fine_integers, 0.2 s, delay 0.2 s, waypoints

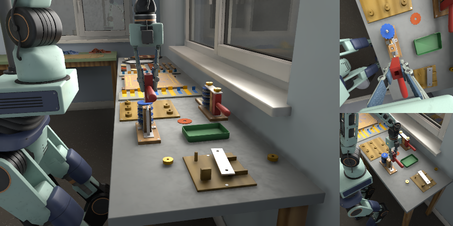R 337 -3 185, 1 0 -100, 100 0 1, 25. Base. Camera 268 -857 384, 15 93 -33, 99 -16 -1
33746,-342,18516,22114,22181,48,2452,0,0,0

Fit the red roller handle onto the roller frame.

33152,660,17636,22217,22109,46,1664,32,-46,0
